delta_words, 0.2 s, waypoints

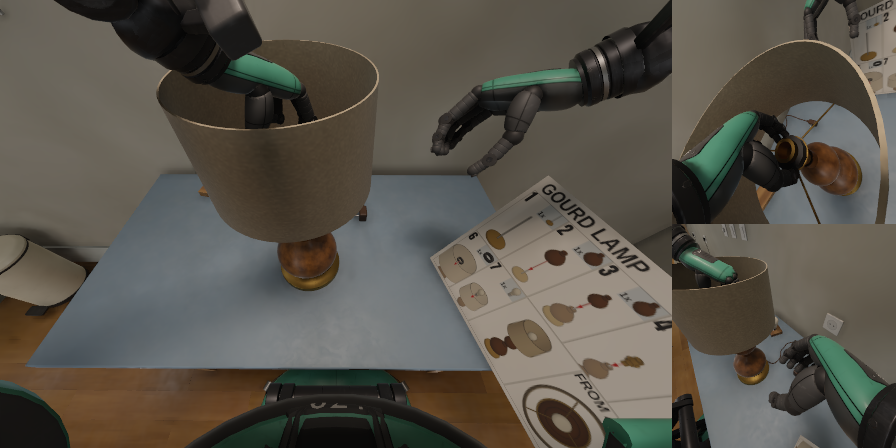R 177 203 276, -47 81 -34, -57 1 82, 47, tips 15 16 124, 21 78 125, 4 78 125, -13 78 122, -27 80 110. L -72 198 279, -1 100 0, -62 0 -78, 48, tips 16 -16 124, 24 -79 125, 6 -78 126, -10 -42 56, -22 -41 51. Base. Head 0 45. Camera 550, 0 80 60, 100 0 0

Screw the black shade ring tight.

R near 2 tipaway 0 open 1t500500500r500500500l500500499 L right 1 near 3 cw 16 close 15t501479496i499514498m500512497r500499500l500500500 B500500500
